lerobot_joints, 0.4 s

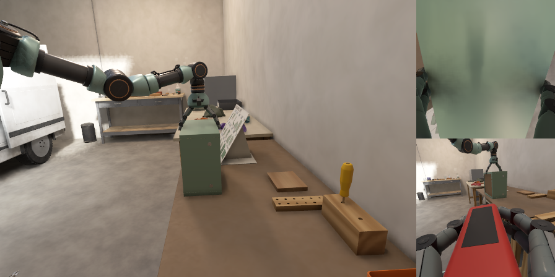R joints -43 50 92 152 -75 -44, 248 -276 167, 32 95 0, 95 -32 0, 36, tips 0 -28 144, 12 23 146, -12 26 146. L joints 57 30 42 16 -102 -25, 610 523 243, 0 0 -100, -100 5 0, 126, tips 0 82 141, 12 -82 142, -12 -82 142. Torso joints 775. Base. Camera 573 -492 458, 7 97 -25, 100 -8 -4
{"right_j1.pos": -43.0, "right_j2.pos": 49.7, "right_j3.pos": 91.8, "right_j4.pos": 152.3, "right_j5.pos": -75.1, "right_j6.pos": -43.7, "right_grip.pos": 28, "right_thumb_x.pos": 0.0, "right_thumb_y.pos": -28.2, "right_thumb_z.pos": 144.3, "right_index_x.pos": 11.5, "right_index_y.pos": 23.2, "right_index_z.pos": 146.2, "right_middle_x.pos": -11.5, "right_middle_y.pos": 26.1, "right_middle_z.pos": 145.8, "left_j1.pos": 57.3, "left_j2.pos": 29.8, "left_j3.pos": 41.9, "left_j4.pos": 15.9, "left_j5.pos": -102.3, "left_j6.pos": -25.1, "left_grip.pos": 100, "left_thumb_x.pos": 0.0, "left_thumb_y.pos": 81.7, "left_thumb_z.pos": 141.2, "left_index_x.pos": 11.5, "left_index_y.pos": -81.7, "left_index_z.pos": 141.8, "left_middle_x.pos": -11.5, "left_middle_y.pos": -81.9, "left_middle_z.pos": 141.7, "t1.pos": 775.4, "forward.pos": 0.0, "left.pos": 0.0, "turn_left.pos": 0.0}

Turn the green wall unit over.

{"right_j1.pos": -43.2, "right_j2.pos": 49.9, "right_j3.pos": 92.0, "right_j4.pos": 152.4, "right_j5.pos": -74.8, "right_j6.pos": -43.7, "right_grip.pos": 17, "right_thumb_x.pos": 0.0, "right_thumb_y.pos": 3.6, "right_thumb_z.pos": 130.6, "right_index_x.pos": 11.5, "right_index_y.pos": -3.2, "right_index_z.pos": 136.0, "right_middle_x.pos": -11.5, "right_middle_y.pos": 2.1, "right_middle_z.pos": 137.7, "left_j1.pos": 57.4, "left_j2.pos": 29.7, "left_j3.pos": 41.4, "left_j4.pos": 15.8, "left_j5.pos": -101.9, "left_j6.pos": -21.0, "left_grip.pos": 100, "left_thumb_x.pos": 0.0, "left_thumb_y.pos": 45.4, "left_thumb_z.pos": 150.9, "left_index_x.pos": 11.5, "left_index_y.pos": -52.9, "left_index_z.pos": 150.0, "left_middle_x.pos": -11.5, "left_middle_y.pos": -54.8, "left_middle_z.pos": 149.8, "t1.pos": 775.3, "forward.pos": 0.0, "left.pos": 0.1, "turn_left.pos": 0.0}
